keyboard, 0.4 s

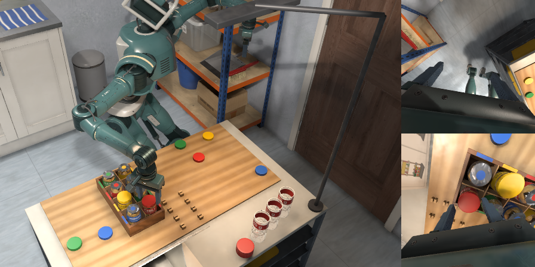R -146 1169 948, 1 100 0, -93 1 37, 62. L 264 1039 1811, 0 100 0, -19 0 -98, 110. Base. Camera 1292, 2 67 75, 100 -4 0

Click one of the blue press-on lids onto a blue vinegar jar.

R> d83 r2 w46 q5 z10
